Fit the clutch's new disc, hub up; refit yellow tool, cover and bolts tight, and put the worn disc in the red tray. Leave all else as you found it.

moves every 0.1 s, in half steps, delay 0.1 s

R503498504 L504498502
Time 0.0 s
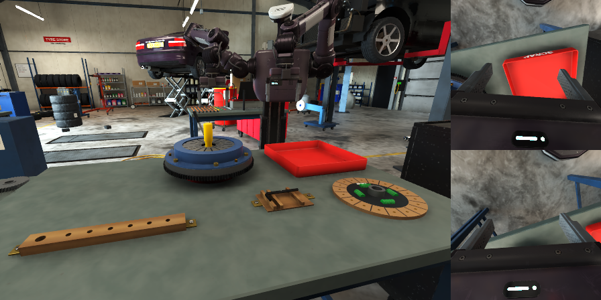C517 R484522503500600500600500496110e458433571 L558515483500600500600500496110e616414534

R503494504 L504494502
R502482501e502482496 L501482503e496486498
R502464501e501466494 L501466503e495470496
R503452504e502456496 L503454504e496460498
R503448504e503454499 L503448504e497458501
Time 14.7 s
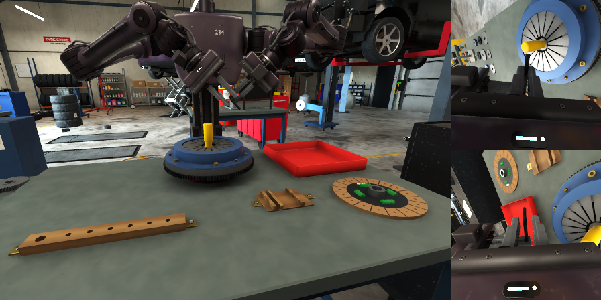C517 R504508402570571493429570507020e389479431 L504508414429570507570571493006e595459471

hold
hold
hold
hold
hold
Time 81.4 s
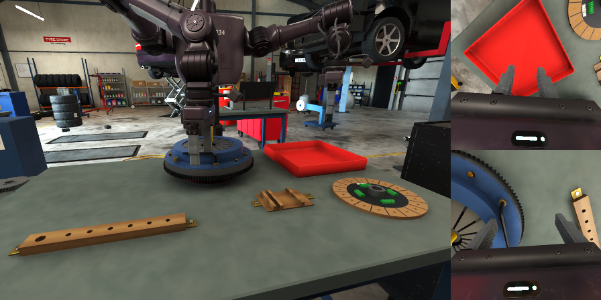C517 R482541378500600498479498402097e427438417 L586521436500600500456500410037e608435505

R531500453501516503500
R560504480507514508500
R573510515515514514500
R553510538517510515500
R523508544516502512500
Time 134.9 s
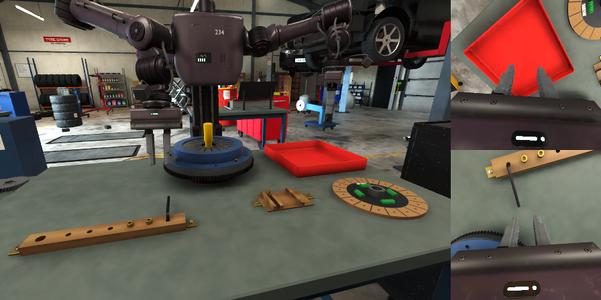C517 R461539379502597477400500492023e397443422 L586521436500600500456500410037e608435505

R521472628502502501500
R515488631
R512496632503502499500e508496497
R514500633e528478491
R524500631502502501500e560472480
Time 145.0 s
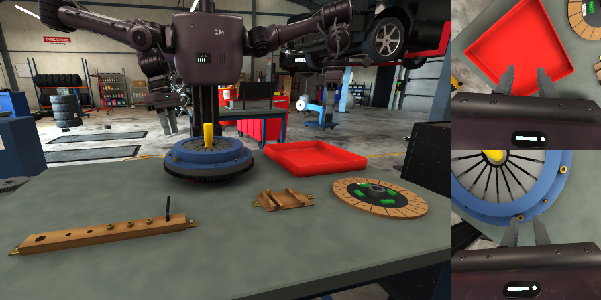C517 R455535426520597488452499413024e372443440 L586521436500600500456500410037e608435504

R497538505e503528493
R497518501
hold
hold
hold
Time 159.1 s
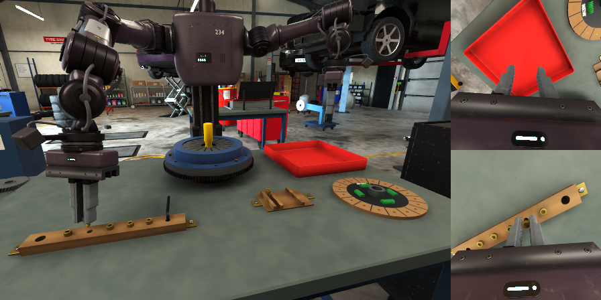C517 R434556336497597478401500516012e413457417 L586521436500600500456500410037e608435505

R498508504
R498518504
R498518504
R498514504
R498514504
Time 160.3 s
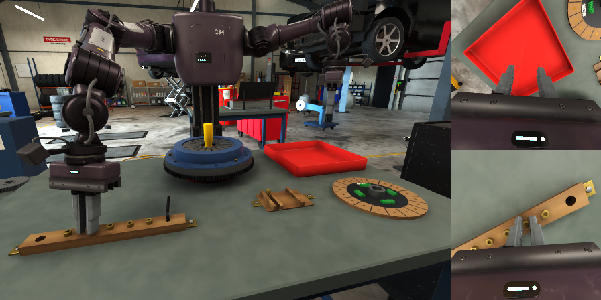C517 R434562336496598478401500516012e416461417 L586521436500600500456500410037e608435505

hold
R496500505
hold
R496488505 L484500501500504500463
R496468505 L460502496500514500500
R502458519500498500476 L433504492498524499500
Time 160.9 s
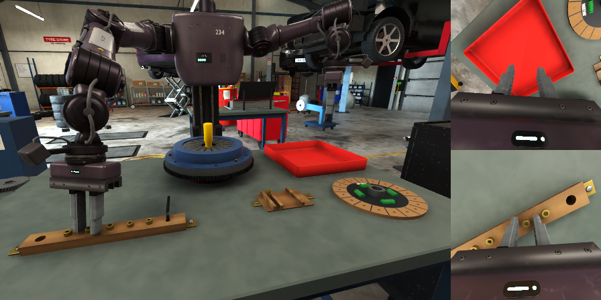C517 R434560336496598478401500516024e414459417 L584522436500600500454500411037e607435503

R510466549504494500500 L411506491498530499500e482478449
R518472579506488501500 L399508489500534500500e474474434
R526468603508484502500 L396508490500534500500e468478427
R531464617513484502500 L399508489499534502500e464484427
R532462619513484502500 L401510488499536502500e458484427
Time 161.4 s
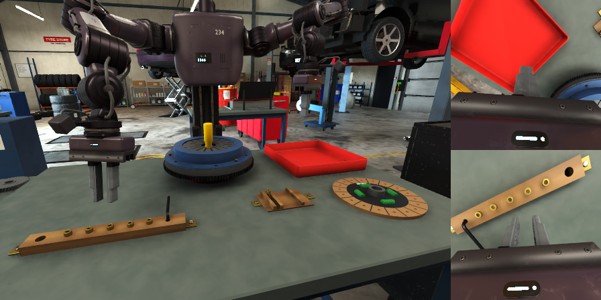C517 R438552352497598481400499508014e401450420 L562524433500600500432500427000e602430490

R532464619511482501500 L401510488500536500500
R531464621512482499500 L400508487500534500500
R531464621513482500500e481480513 L400510487499534502500
R533462620513482502500e489476510 L401510488499536502500
R533464620513482502500e492480507 L408518489500534500500
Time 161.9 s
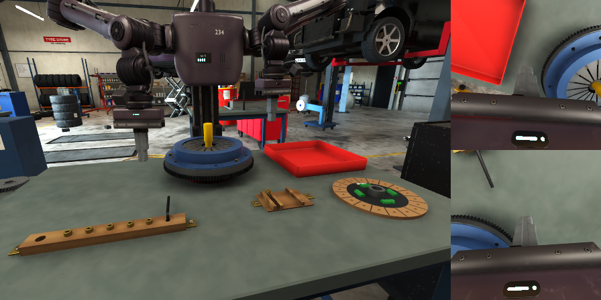C517 R447542384499600491400498491000e389443426 L534527429500600500411500454000e588427470

R533466622512482499500 L414532490499530502500
R528482600510486498500 L437544492499522502500
R516512559507492499500 L472548498
R509524527504496500500 L497536501
R506514510 L504518502
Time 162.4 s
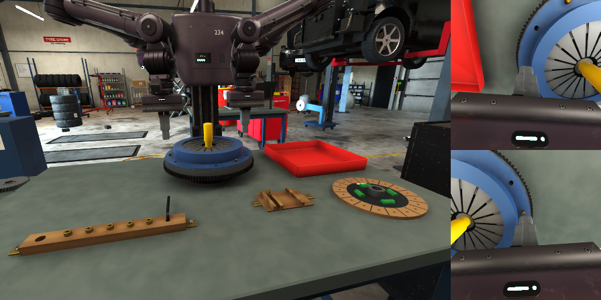C517 R454537411500600499403500477000e387441427 L514536426500600500403500476000e573431455

hold
R500498504
hold
hold
R502498501
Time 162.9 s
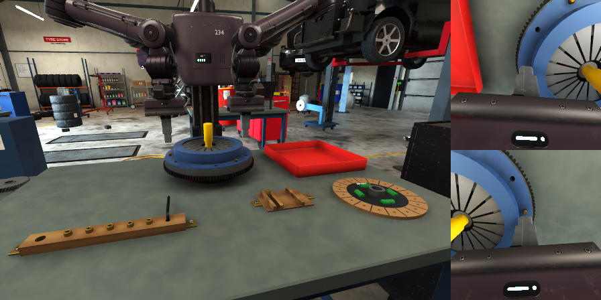C517 R454539412500600500403500477000e387442427 L514539426500600500403500476000e573433455

R504498500 L505498503
L505498503
hold
hold
R499498502
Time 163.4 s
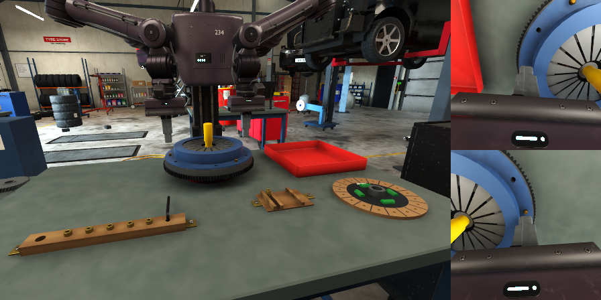C517 R455539412500600500403500477000e388442427 L515539426500600500403500476000e573433455

L501502503
R499508502 L501510503
R501520503 L501520503500502500500
R501526503 L499528502e487510489
R504528502 L497528501e487512489
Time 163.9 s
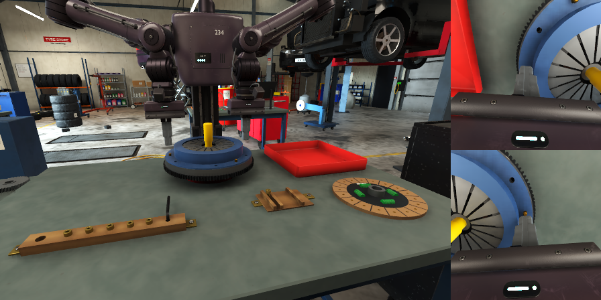C517 R455542412500600500403500477000e388443426 L515542426500600500403500477000e573434455

R505520503 L495520502
R508510506 L495510502
R513504506501500498500 L491504500498500504500
R517500506501500494500 L487500500497500505500
R521498508502500492500 L479500497498500508500
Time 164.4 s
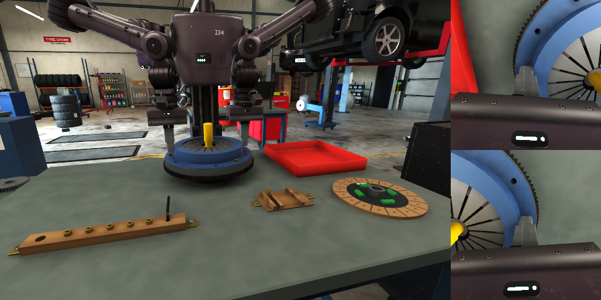C517 R456546412501600500403501477000e390446425 L514546426499600500403499476000e571437453

R525498508503498490500 L473500496497500510500
R527498508
hold
hold
R527492508 L473494496
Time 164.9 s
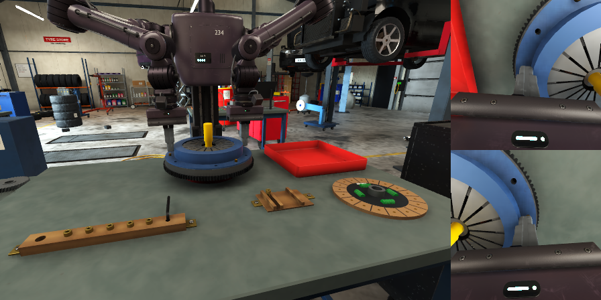C517 R456546412501600500403501477000e390446425 L514546426499600500403499476000e572437453

R527488508 L473488496
R527482508 L473484496
R527478508 L473478496
R527474508 L473474496
R527472508 L472472498
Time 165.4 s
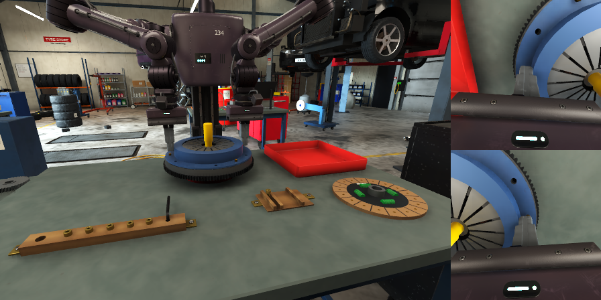C517 R456545412500600501403501477000e389446425 L514545426500600501403500476000e571436453

R527470508 L472472498
R528470507 L473472496
R528470507e499486502 L473470496
R528470507 L471468495
R528466507 L474466494
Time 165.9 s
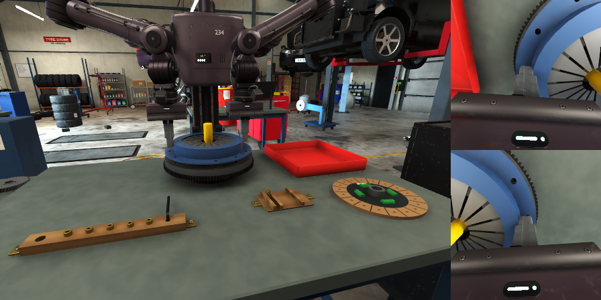C517 R456541412500600501403500477000e389443426 L514542426499600501403500476000e572434454

R528462507 L474462494
R528454507 L474454494
R528446507 L474446494
R528438507 L474438494
R528432507e495466511 L473432496
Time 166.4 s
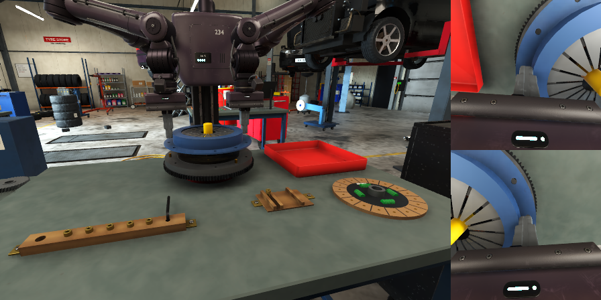C517 R456532412500600501403500477000e388439427 L514533426499600501403500476000e573430456

R528432507e498456513 L473430496
R528434507e498462513 L474434494
R529442505e497468512 L474442494
R529450505e498466513 L473450496
R528460507e500478509 L474458494
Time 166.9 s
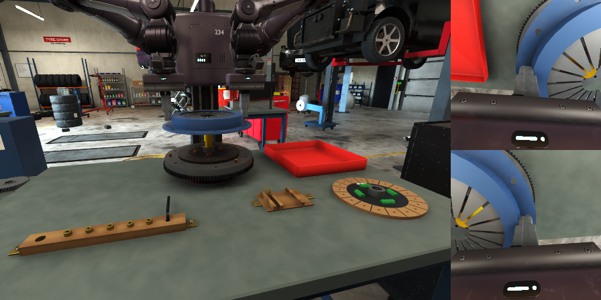C517 R456521412500600501403500477000e388431430 L514521426500600501403500476000e574424459

R528466507e497490505 L474466494
R528474507 L474474494
hold
L473482496
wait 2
B500495500
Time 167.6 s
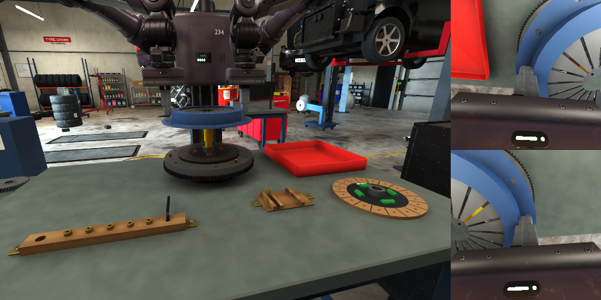C517 R456518412500600501403500477000e388428431 L514518426500600501403500475000e575422461

B500487500
B500477500
B500468500
B500460499
R518484504 B500454499
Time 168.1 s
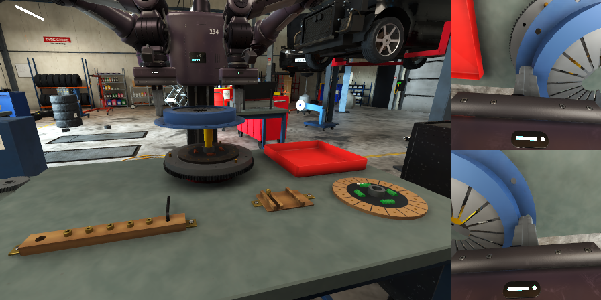C517 R448518410499600501403500477000e379428429 L506518424499600501403499475000e566422458

B500449499
B500445499
B500443500
B501443500
B500445500
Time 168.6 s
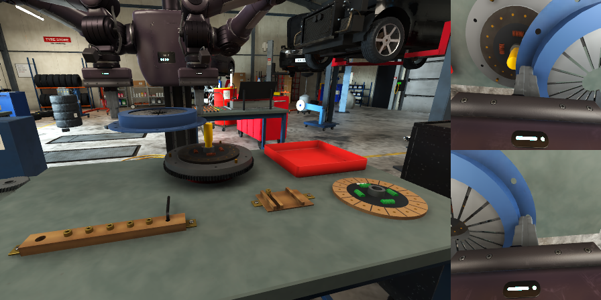C517 R418518403500600501403500478000e351428422 L476519416500600501403500476000e537422451

B500447500
B500451500
B500456499
B500463499
B500470500
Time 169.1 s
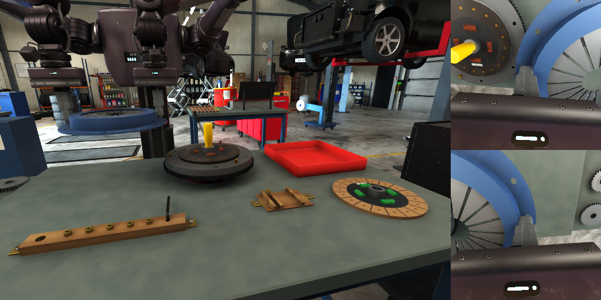C517 R390518396500600501403500478000e323428416 L448518410500600501403500476000e510422445

B500479500
B500488500
hold
hold
hold
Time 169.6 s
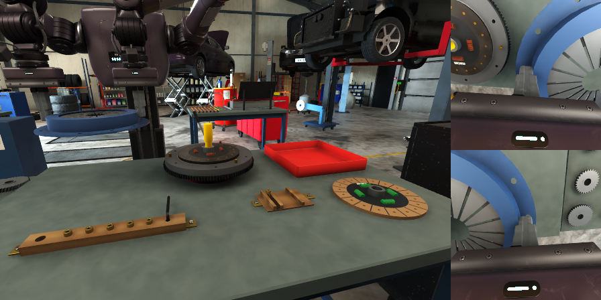C517 R380518394500600501403500478000e313427413 L438518408500600501403500476000e500422442

hold
hold
hold
R526490506 L469488494
R528498507 L473498496
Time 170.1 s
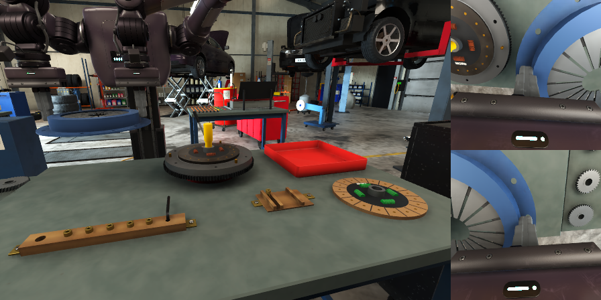C517 R381518394500600501403500478000e313428413 L439518408500600501403500476000e500422442

R530508508 L476508495
R530516508 L476516495
R528526507 L473526496
R528532507 L471532495
R528538507 L471538495
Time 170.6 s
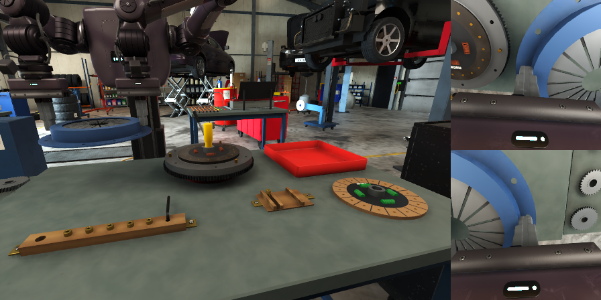C517 R381526394500600501403500477000e314431411 L439526408500600500403500476000e499426440

R529540505 L473540496
R529540505 L473540496
R528540507e507522490 L473540496
R528540507e507520490 L473540496
R528540507e507524490 L473540496
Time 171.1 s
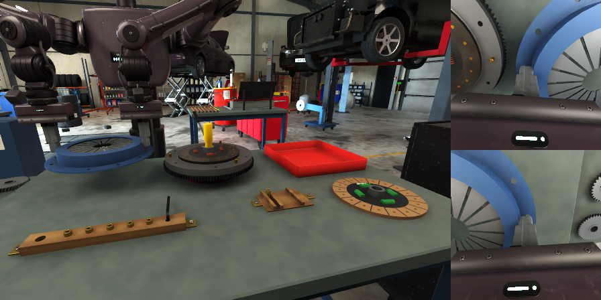C517 R381542394500600501403500477000e316438408 L439542408500600500403500476000e498435435

R528536507e509524491 L473536496
R528530507 L473528496
R529520505 L472520493
R528512507e496524498 L474512494
R528504507e493526501 L473504496
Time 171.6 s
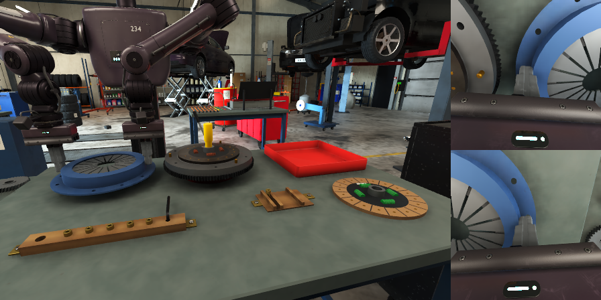C517 R381555394500600501403500477000e319445405 L439556408500600500403500476000e495444432

R528498507e497518501 L473498496
R529494505e497510501 L471494495e496500498
R529490505 L473490496
R529490505 L472490493
R528492507 L471492495
